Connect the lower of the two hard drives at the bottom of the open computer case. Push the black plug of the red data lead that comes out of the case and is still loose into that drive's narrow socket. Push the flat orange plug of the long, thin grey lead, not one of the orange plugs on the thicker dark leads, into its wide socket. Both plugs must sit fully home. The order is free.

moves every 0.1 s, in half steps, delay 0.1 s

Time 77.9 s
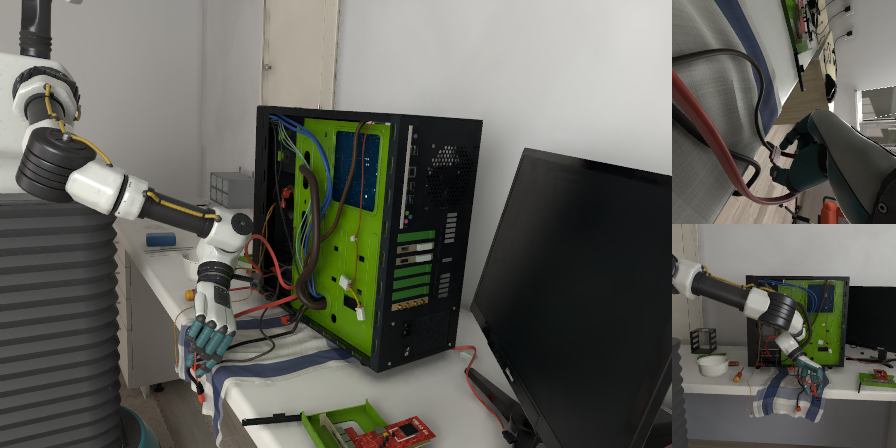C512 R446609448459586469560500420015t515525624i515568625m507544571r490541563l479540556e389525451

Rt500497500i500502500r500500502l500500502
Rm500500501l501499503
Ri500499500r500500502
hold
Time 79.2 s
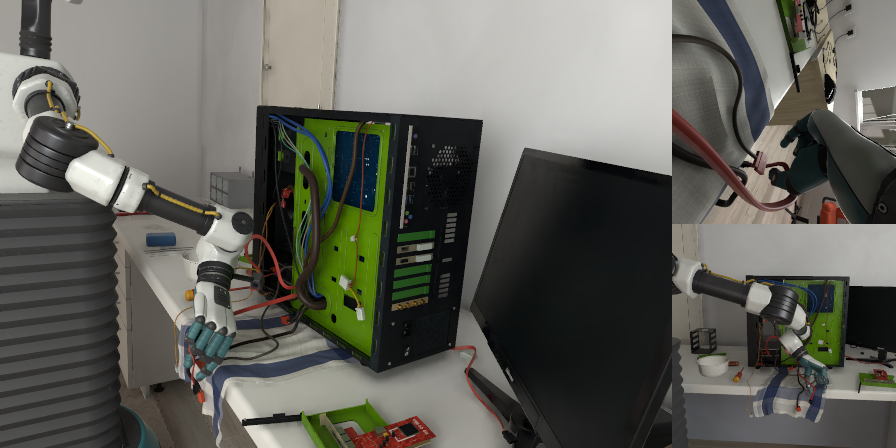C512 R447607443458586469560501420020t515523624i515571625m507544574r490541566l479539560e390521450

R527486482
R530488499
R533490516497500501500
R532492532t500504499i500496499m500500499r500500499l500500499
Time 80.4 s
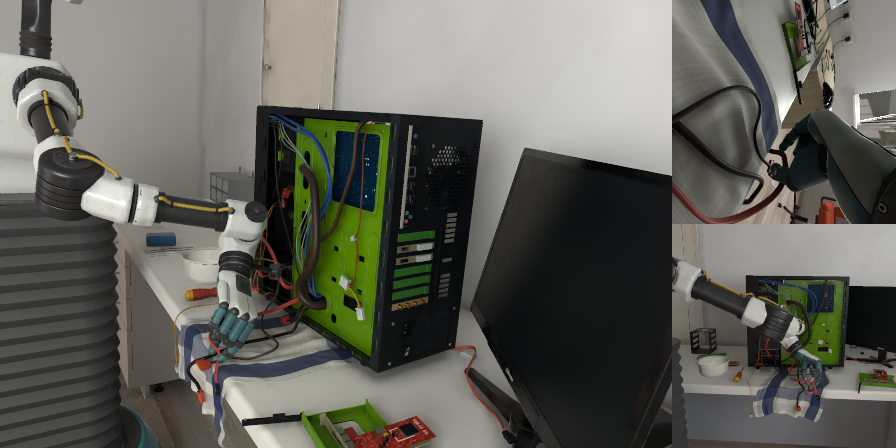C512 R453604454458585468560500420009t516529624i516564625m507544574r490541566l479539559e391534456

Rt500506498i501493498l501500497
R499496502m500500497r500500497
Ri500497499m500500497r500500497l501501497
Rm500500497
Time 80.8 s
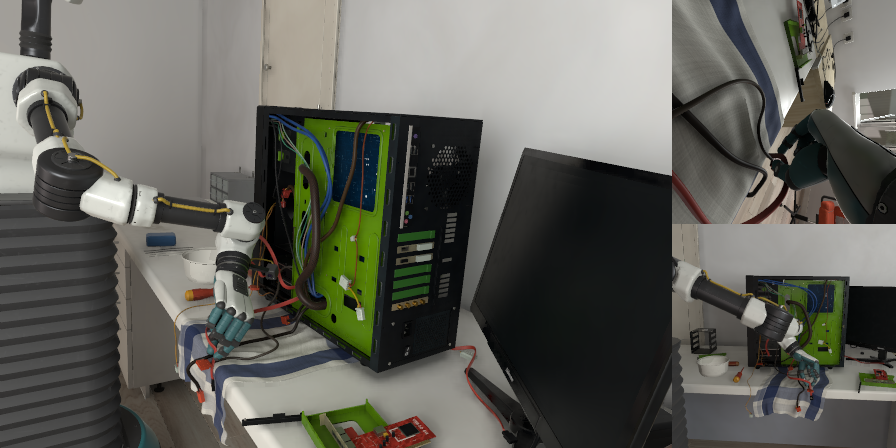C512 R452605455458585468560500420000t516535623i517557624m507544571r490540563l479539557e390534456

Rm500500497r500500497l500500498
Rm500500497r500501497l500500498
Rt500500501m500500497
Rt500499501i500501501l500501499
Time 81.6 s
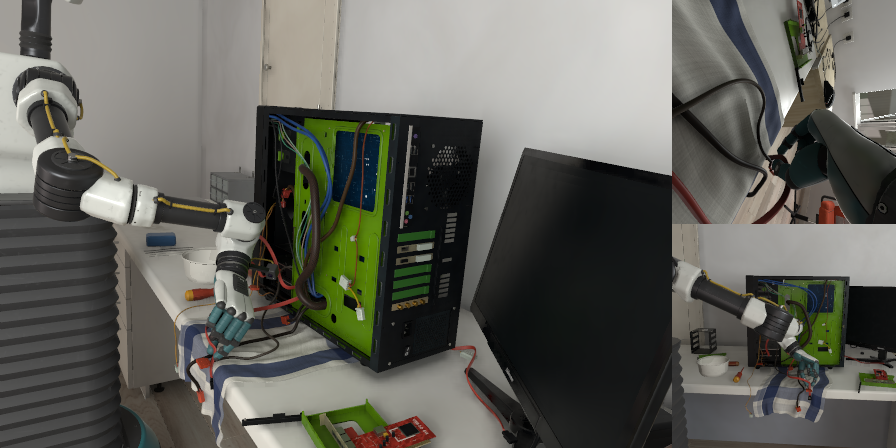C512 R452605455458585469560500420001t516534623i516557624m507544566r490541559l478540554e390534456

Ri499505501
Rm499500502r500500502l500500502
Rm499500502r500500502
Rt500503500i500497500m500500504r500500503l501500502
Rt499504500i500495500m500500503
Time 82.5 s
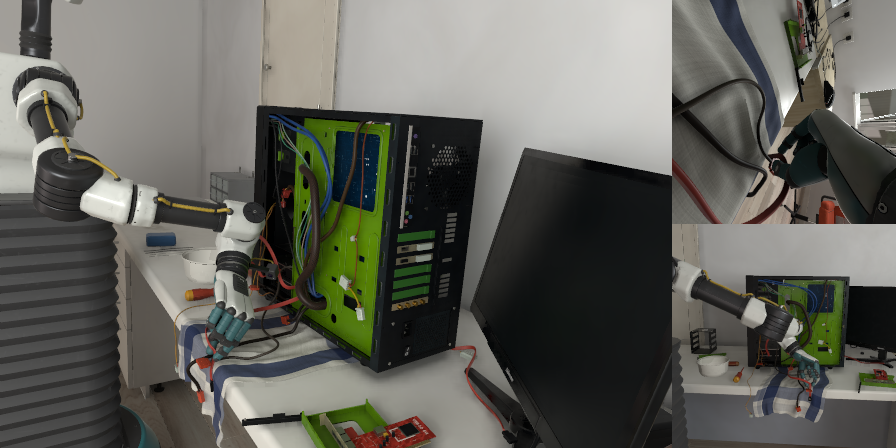C512 R452605455458585469560500420002t515535624i516558625m506544574r490541566l479539559e390534456

Rt500504500i500495500
Rt500504500i501495499
Rt500505500i501494499
Rt500506500i501494499
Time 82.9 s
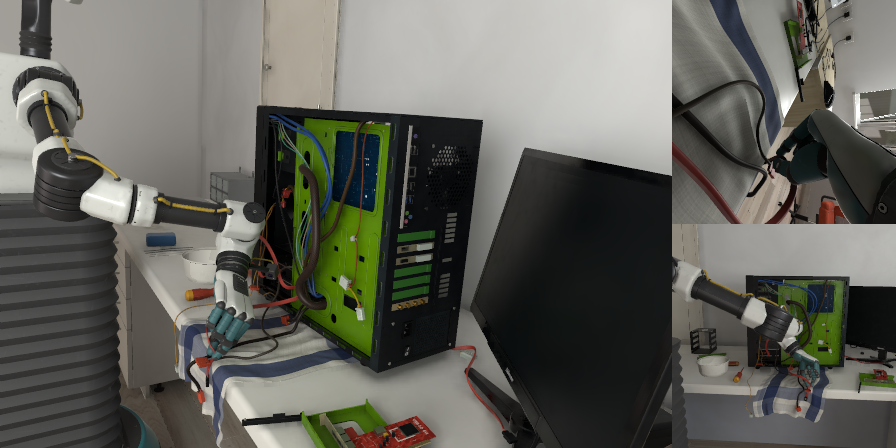C512 R452605455458585469560500420000t515537625i516554626m506544574r490541566l479539559e390534456

Rt500507500
Rt500506499i500495499
Rt500509497i501490497m500500498r500500498l500500499
Rt501509497m500500497r500500497l500500497
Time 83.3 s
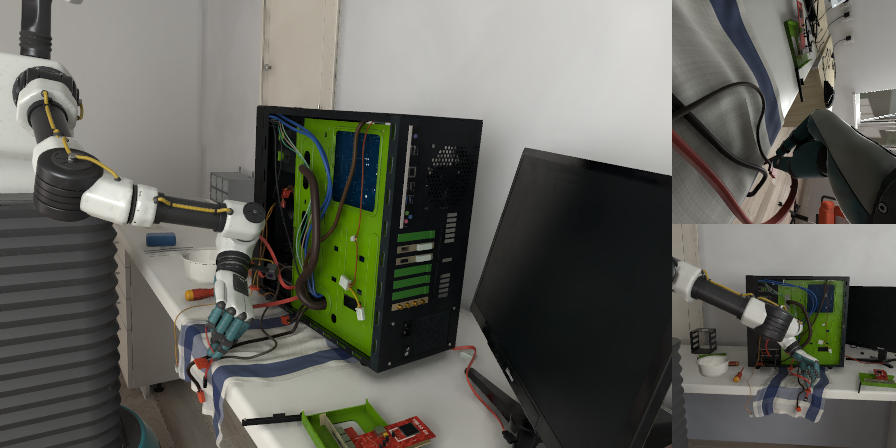C512 R452605455458585469560500420000t515539626i516555627m506544574r490541566l479539559e390534456

Ri502490497m500500497
Rm500500497r500500497
Rm500500497r500500497l500500498
Rm500500497l500501498
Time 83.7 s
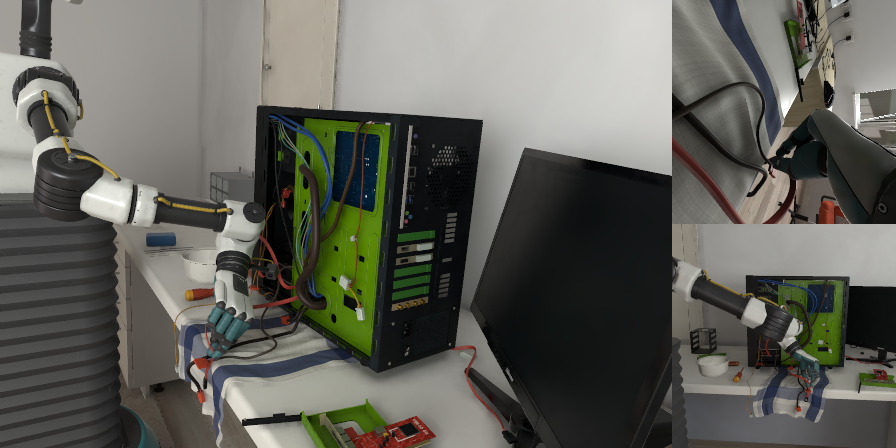C512 R452605455458585469560500420000t515538626i517553626m506544571r490540563l479539556e390534456

Rm500500497r500501498
Rl500501498
R499496497m500500498r500501499
R505496489499500502500
R510494478
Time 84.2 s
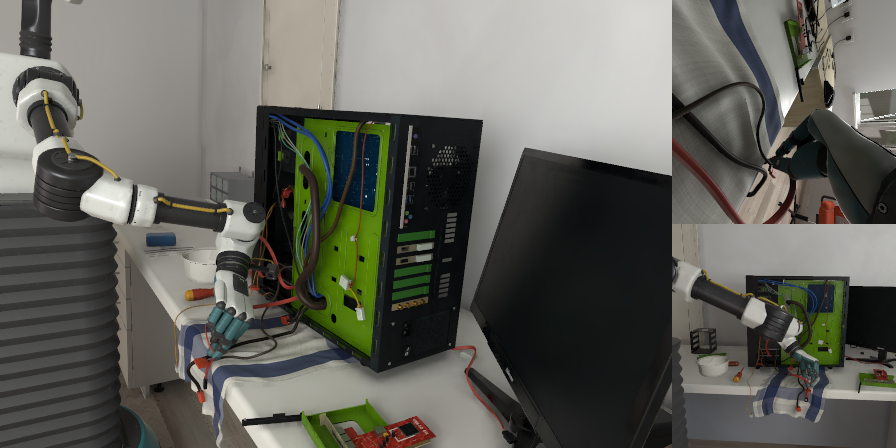C512 R452605455458585469560500420000t515538626i517553626m506544567r490541560l478541554e390534456

R515490471
R517480465500498500500
R517466468500496500500
R517450473500496500500
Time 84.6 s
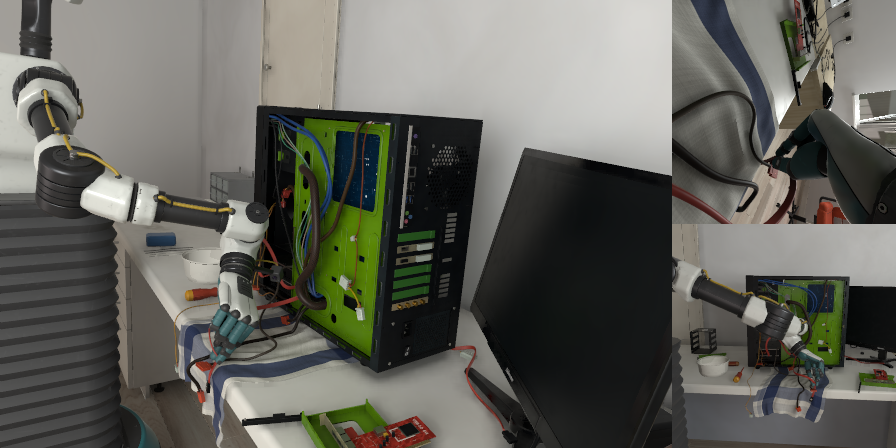C512 R455604450457585468560500420000t515538626i517553626m506544566r490542559l478541553e391532456

R517440483500496500500
R521442490501494498500
R529452500505490493500
R533470508508486491500
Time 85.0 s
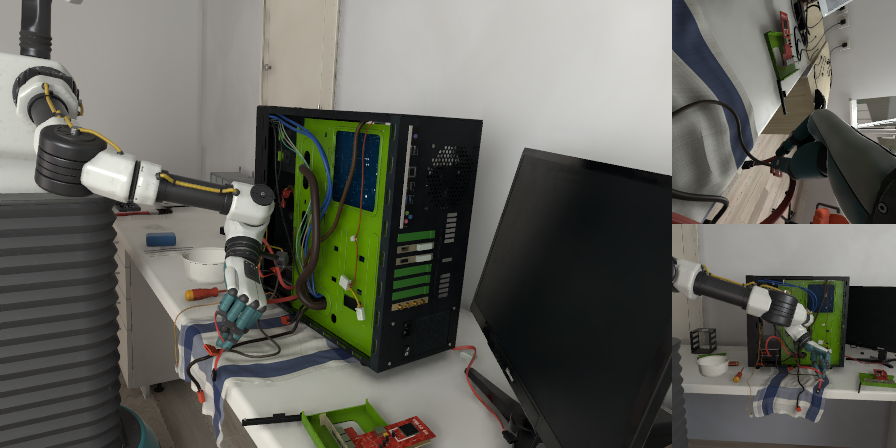C512 R459594445458585467563500422000t515538626i517553626m506544566r490542559l478541553e393522453

R537484513511484488500
R536498515511484488500
R531506514510488490500
R524512514507490493500
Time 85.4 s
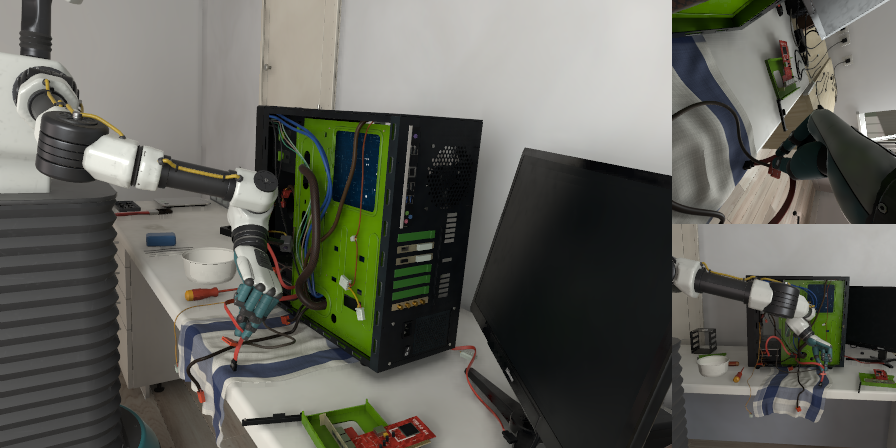C512 R467591447467589469570501429000t515538626i517553626m506544566r490542559l478541553e394518452

R518512510
R510510507
R502508504
hold
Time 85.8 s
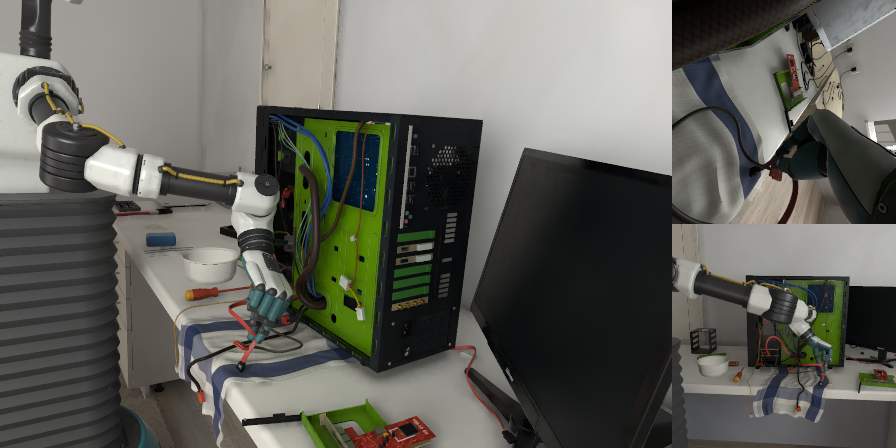C512 R471593449471591470573501432000t515538626i517553626m506544566r490542559l478541553e395523454

hold
hold
hold
hold
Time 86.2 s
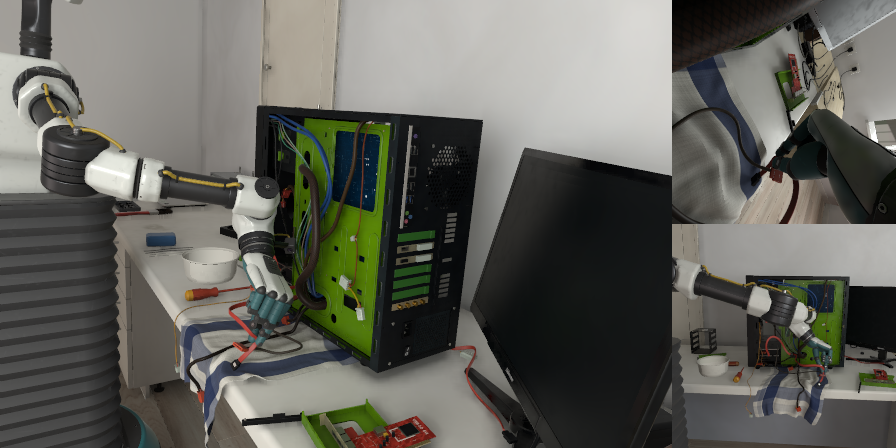C512 R471594449471591470573501432000t515538626i517553626m506544566r490542559l478541553e394524454

hold
hold
hold
hold
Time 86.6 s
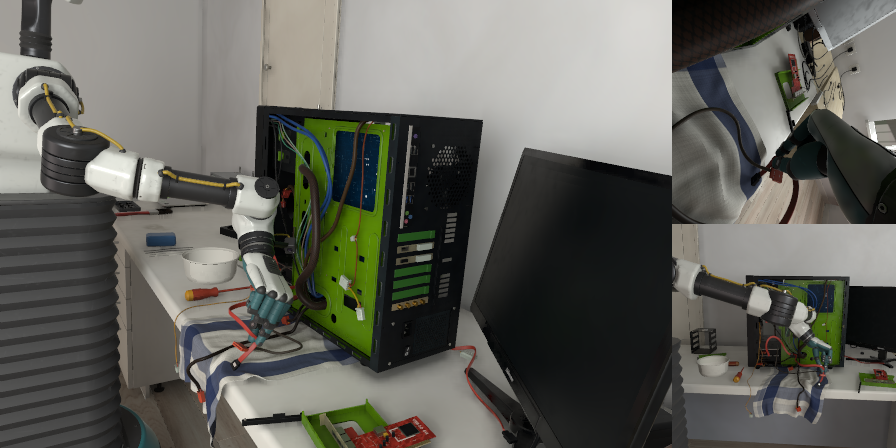C512 R471594449471591470573501432000t515538626i517553626m506544566r490542559l478541553e394524454

hold
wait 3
R496498502499502497500
R495500504
R495500504t500505497i500495498m500500502r500500501l501500501
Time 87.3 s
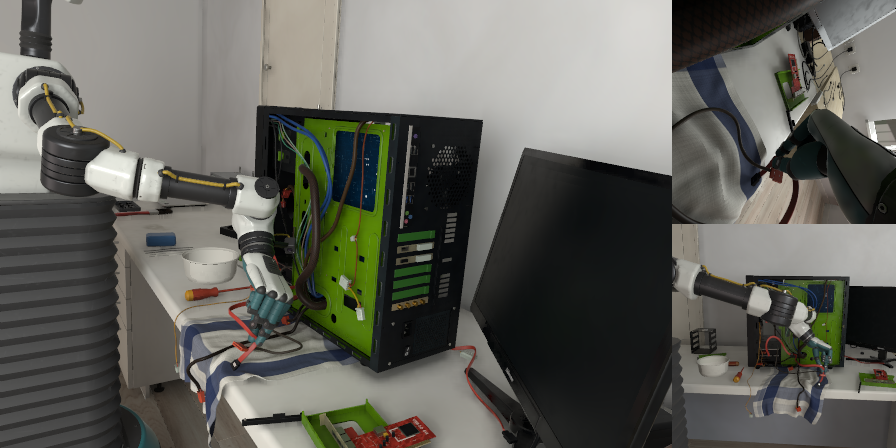C512 R471594449472591470573500432000t515538626i517553626m506544566r490542559l478541553e394523454

Rt500497498i499504499m500500505r500499504l500500503
Rt500492499i499511500m500500506r500499505l500500504
Rt500492499i499513499m500500506r499500504
Rt500492500i499511499r500500502
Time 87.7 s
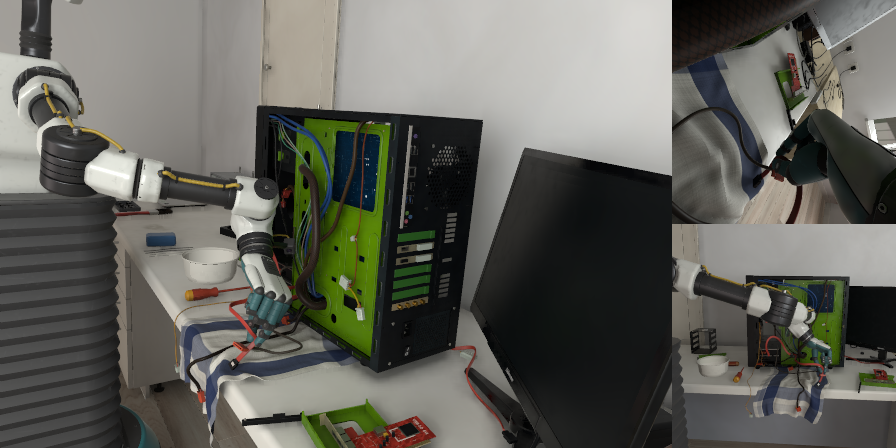C512 R471595450472591470572500431000t515535624i516555626m506544570r490541563l478541556e394524454

Rt500497500i499504500r500500502l500500501
hold
R496494502
R497492508501500498500l500499501
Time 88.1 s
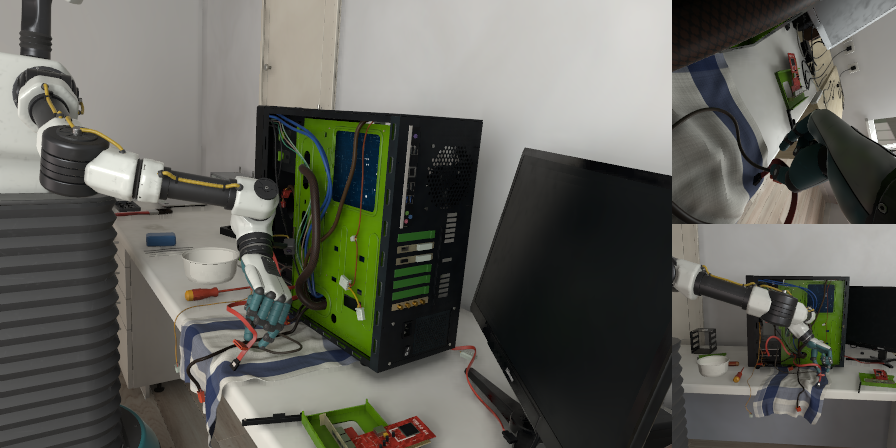C512 R471595450472591470572500431011t515529624i515565625m506544574r490541566l478541558e394524454

R497486515502500497500
R502476521503500495500
R507468522l501500501
R507474515l501500501
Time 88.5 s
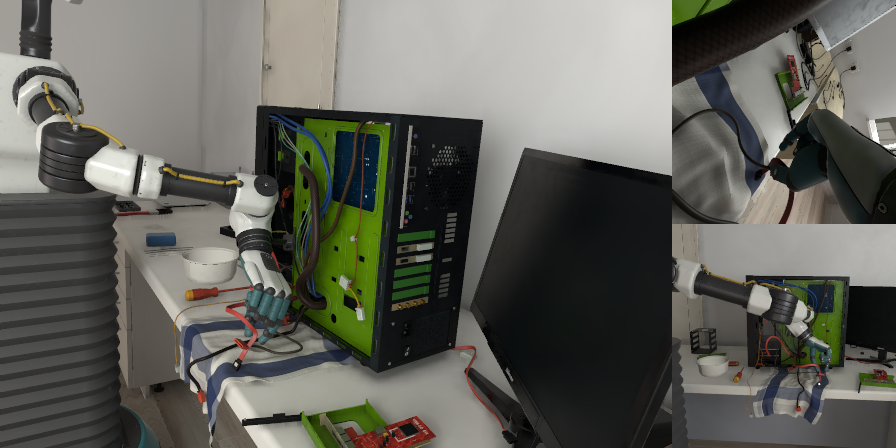C512 R471593452474592472573499431011t515529624i515565626m506544574r490541566l478540559e394522453

R503486507501500498500
Rl500499500
hold
hold
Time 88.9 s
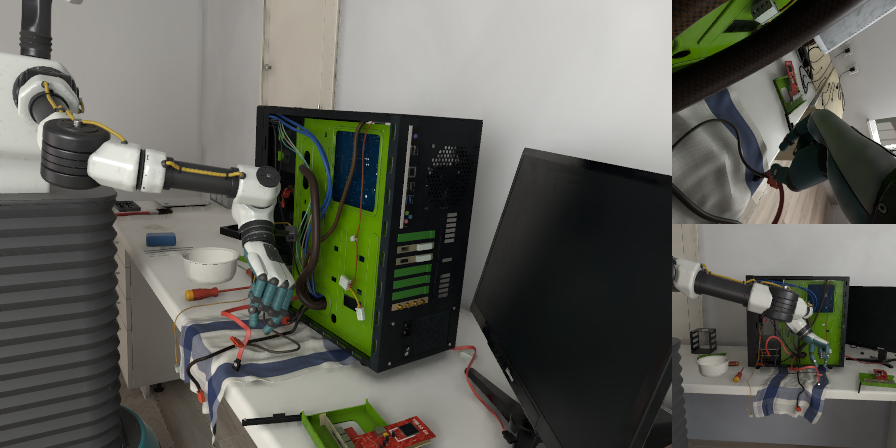C512 R472590454475593472573499431011t515529624i515565626m506544574r490541566l479539560e395521454

hold
hold
hold
R493500507497498501500
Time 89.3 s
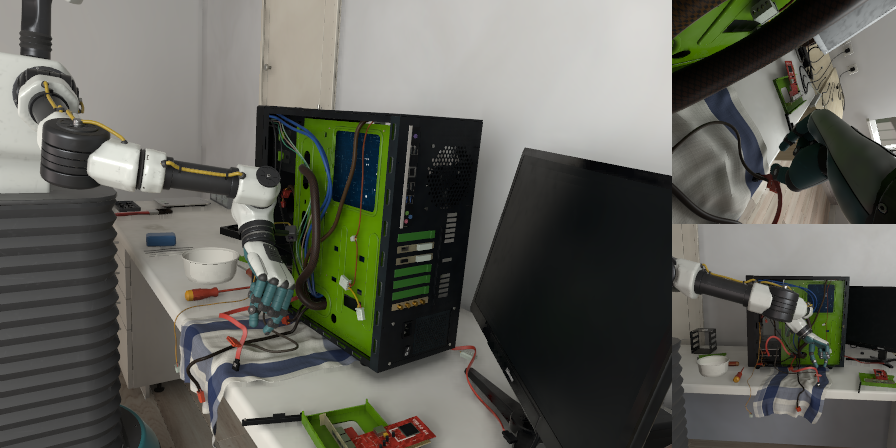C512 R472590454475593472573499431011t515529624i515565626m506544574r490541566l479539559e395521454

R485506514494494498500
R478514521488490496500
R474520521483486496500
R471528514482484497500
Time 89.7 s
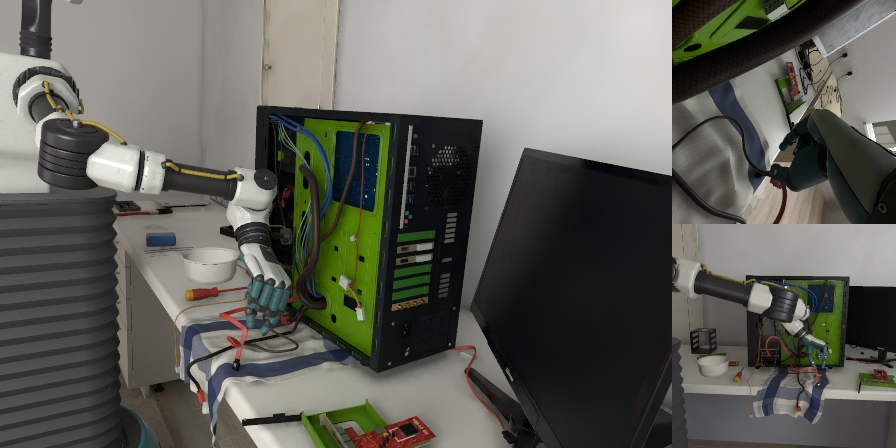C512 R470592456477592468575496434011t515529624i515565626m506544574r490541566l479539559e394521453

R472532505483486496500
R478528500490490498500
R485522497
hold
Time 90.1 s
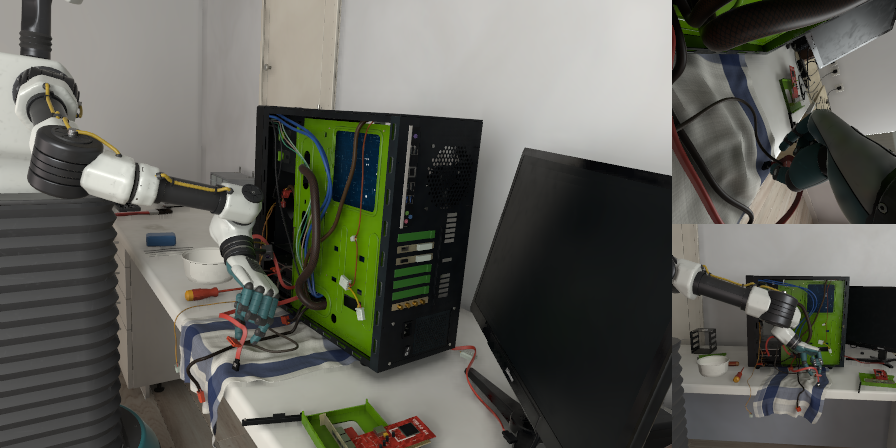C512 R465598457482588457580487442011t515529624i515565626m506544574r490541566l479539559e391524452

hold
R499496502498500499500
hold
hold
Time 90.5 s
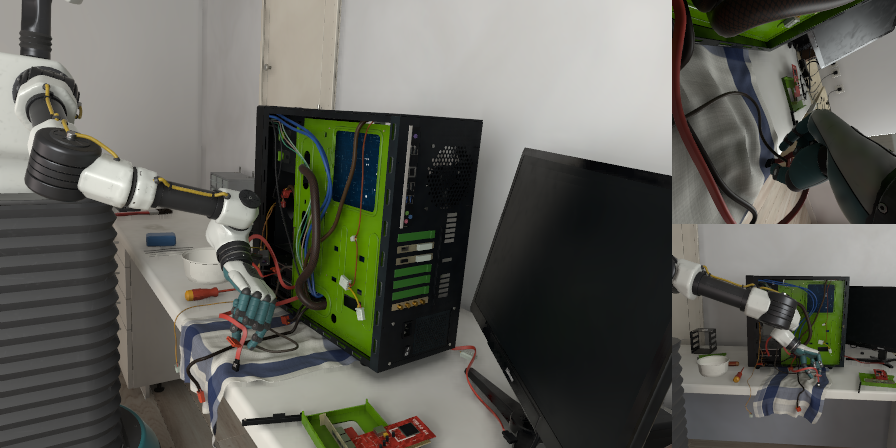C512 R465600456483588456581487443011t515529624i515565626m506544574r490541566l479539559e391525452

hold
hold
Rt500505500i501494500
hold
Rt500505500i501494500
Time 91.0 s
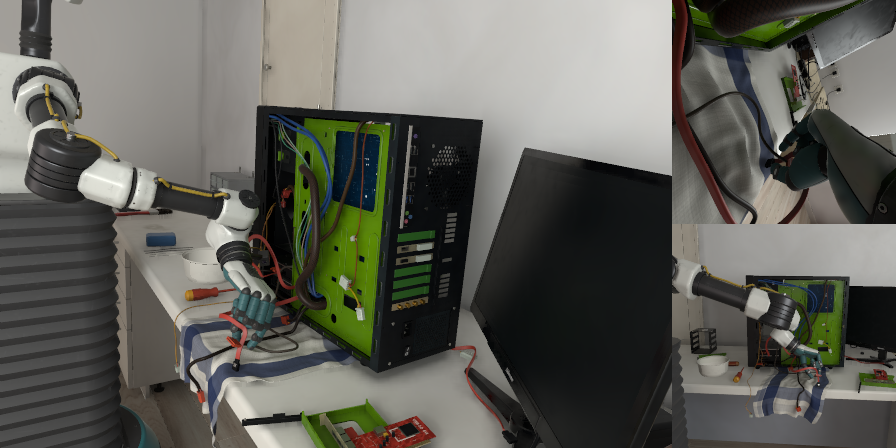C512 R465600456483588456581487443007t515531625i516563626m506544574r490541566l479539559e391526452

Rt500505500i500494500
Rt500505500i500494500
Ri500494500
Rt500505500i501494499
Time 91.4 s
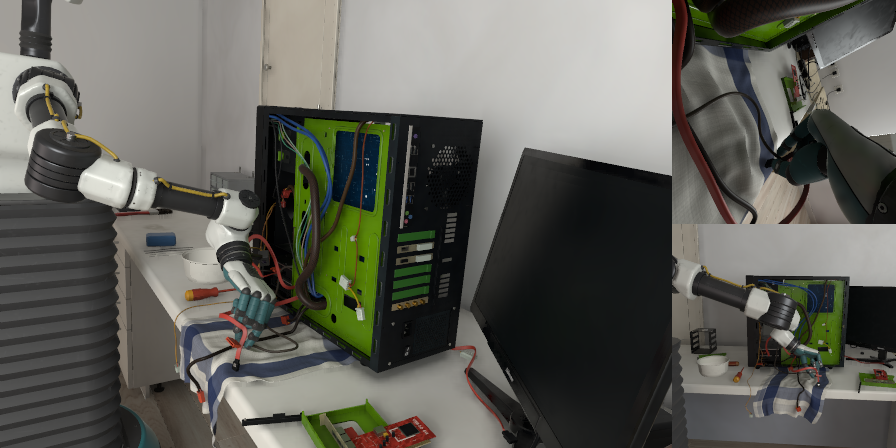C512 R465600456483588456581487443000t515537625i516555626m506544574r490541566l479539559e391526452

Rt500505500i501493499
Rt499506499i501493498
Rt499508499
Rt500506499i501495499
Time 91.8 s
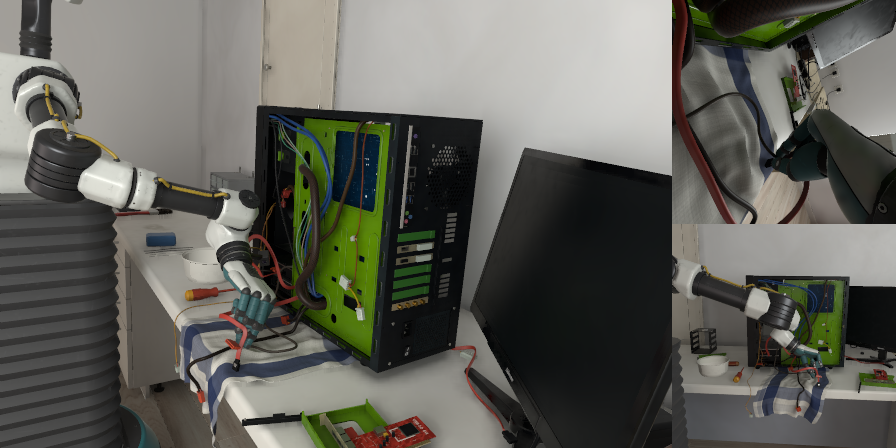C512 R465600456483588456581487443000t515538625i516553626m506544574r490541566l479539559e391526452

Rt500510497i501491497m500500499r500500499l500501499
Rt500511496i502488496m500500497r500500497l501500497
hold
Rm500500497r500500497l501501497
